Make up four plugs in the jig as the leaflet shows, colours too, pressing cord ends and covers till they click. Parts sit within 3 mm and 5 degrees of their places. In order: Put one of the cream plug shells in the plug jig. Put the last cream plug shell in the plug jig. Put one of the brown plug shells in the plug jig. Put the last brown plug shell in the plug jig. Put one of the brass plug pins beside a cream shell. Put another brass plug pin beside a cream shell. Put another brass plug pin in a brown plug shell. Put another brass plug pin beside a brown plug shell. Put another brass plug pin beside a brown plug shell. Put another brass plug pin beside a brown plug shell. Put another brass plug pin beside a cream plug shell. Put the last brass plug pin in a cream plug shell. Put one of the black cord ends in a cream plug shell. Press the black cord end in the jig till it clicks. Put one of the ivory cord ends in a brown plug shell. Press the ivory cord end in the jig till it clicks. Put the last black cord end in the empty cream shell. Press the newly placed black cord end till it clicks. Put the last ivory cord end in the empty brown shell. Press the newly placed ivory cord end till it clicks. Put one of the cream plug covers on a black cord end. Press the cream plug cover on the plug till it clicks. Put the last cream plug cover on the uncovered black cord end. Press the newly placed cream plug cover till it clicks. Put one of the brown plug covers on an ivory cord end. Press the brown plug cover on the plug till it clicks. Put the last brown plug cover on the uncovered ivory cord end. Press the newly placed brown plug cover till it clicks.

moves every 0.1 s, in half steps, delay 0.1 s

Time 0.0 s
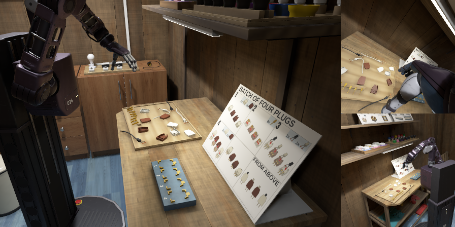C525 R448570515500600500600500490081t513490603i518589604m503590605r489590602l476588586e417500454

hold
Rm500499500
Ri498500500m500484499r500491501l500498501
Ri496500500m500463488r500464495l502480506
Ri496500500m501453468r502446473l505455497
Ri497500500m502465463r502457456l506449473
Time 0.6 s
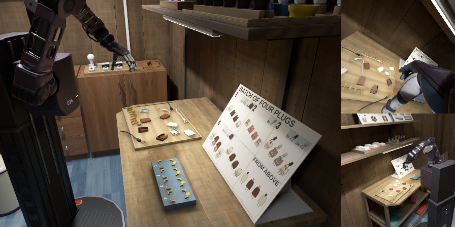C525 R448570515500600500600500490073t513490603i515589604m503561599r489565601l477575591e417500454

Rl503468461
Rm501496489l502490471
Rm500499495l500500486
Rt500501500i500499500m500500496r500501496
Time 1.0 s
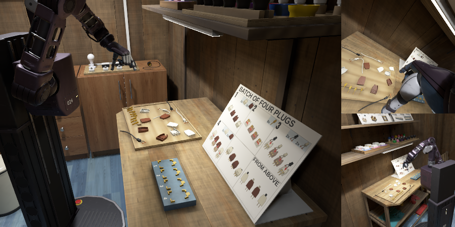C525 R448570515500600500600500490060t513489603i513589604m505536566r491533559l482532554e417500454

R505500488t500512501i500489501
R517500469502500499500t500514501i500485501
R530500442504498501500t500514501i500485501
R542500416506498500500t500509500i500497500
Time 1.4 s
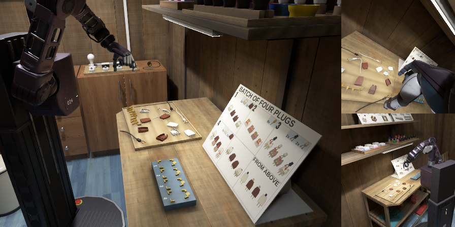C525 R451570511500600501600500491042t513501604i513576605m505536563r491534556l482532551e417500451

R552504399508498500500t500511500i500489500m500500499r500500499l501501499e508520390
R556508390508498498500t500505500i500496500e502530384
R556514390508498500500t501512499i501487499m500500499r500500498e502542384
R558522390506498500500t500501500i500498500m500500501r500499500e499552386
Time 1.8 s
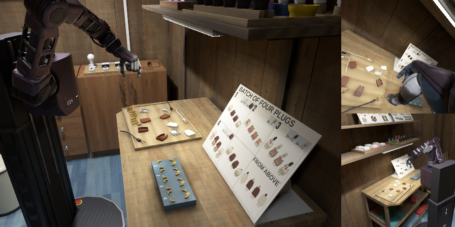C525 R461571490500600507600500493028t513511605i513567605m505536562r491534555l482533550e420505429

R556534392506498498500t500498500i500502500m500500501
R553544397506498498500i499506500r500500501
R549560404506500498500
R544576416506500498500
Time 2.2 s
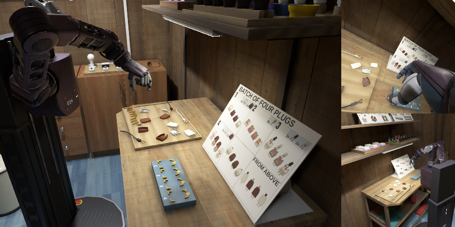C525 R474581465500599513600501494028t513511605i513568605m505536563r491534556l482533550e419521402

R533590436e513582439
R523596455502500499500e521584453
R516594473502500499500e524582465
R509586485e521568478
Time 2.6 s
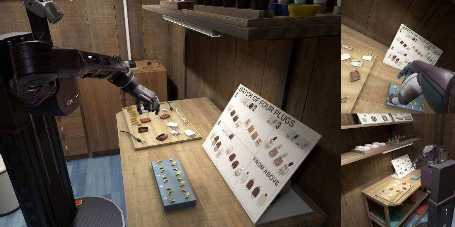C525 R480600454500599516600501495029t513511605i512568605m505536563r491534556l482533550e423538392

R501560496
R498526501
hold
R499498502
